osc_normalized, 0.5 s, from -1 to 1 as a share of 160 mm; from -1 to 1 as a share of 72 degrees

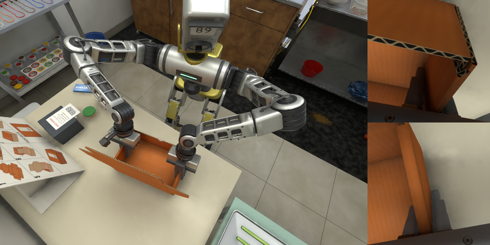R 479 -129 20, 36 0 -93, 0 -100 0, 9. L 477 113 29, 38 1 -93, 0 100 1, 13. Base. Camera 642 175 728, -48 -17 -86, -38 93 3

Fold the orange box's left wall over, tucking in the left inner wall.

[0.000, 0.000, 0.000, 0.000, 0.000, 0.000, 0.86, 0.002, 0.000, -0.099, -0.001, -0.002, 0.001, 0.85, 0.000, 0.000, 0.000]
